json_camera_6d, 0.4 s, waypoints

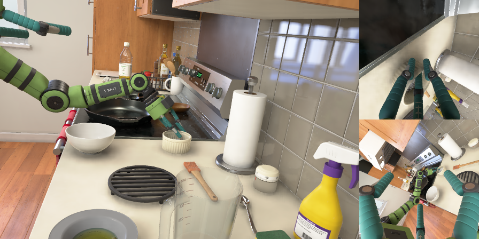R -210 -166 470, 49 -12 87, 75 57 -34, 102. L -1 50 1074, 61 78 13, 75 -62 23, 20. Camera 396, 11 -95 -29
{"right": {"position": [-0.210, -0.166, 0.470], "rotation": [0.453, -0.813, -0.365, 0.746, 0.570, -0.344], "gripper": 0.102}, "left": {"position": [-0.001, 0.050, 1.074], "rotation": [-0.261, 0.046, 0.964, 0.748, -0.622, 0.233], "gripper": 0.020}}

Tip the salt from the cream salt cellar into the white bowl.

{"right": {"position": [-0.210, -0.167, 0.470], "rotation": [0.453, -0.813, -0.365, 0.747, 0.570, -0.343], "gripper": 0.102}, "left": {"position": [0.000, 0.053, 1.073], "rotation": [-0.260, 0.047, 0.965, 0.745, -0.626, 0.231], "gripper": 0.018}}
